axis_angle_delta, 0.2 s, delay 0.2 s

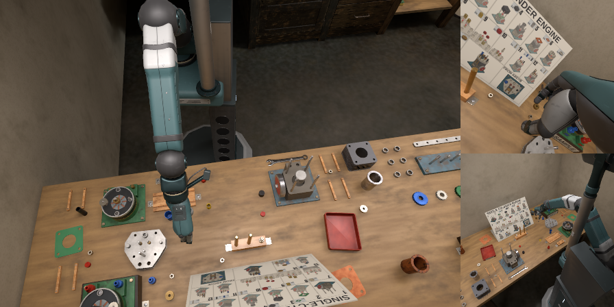R -32 676 193, 0 2 -100, -11 99 2, 24, tips 15 19 124, 15 74 126, 6 43 75. Base. Camera -165 878 1014, 2 -49 -87, -100 -3 -1

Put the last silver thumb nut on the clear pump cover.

position: -0.1 -0.1 0.0; rotation: 0.51 -0.84 -0.19 0.1; gripper: 2.4; thumb: 0.1 0.0 0.0; index: 0.0 0.0 0.0; middle: 0.0 0.0 0.0
base: -12.0 -0.9 8.6
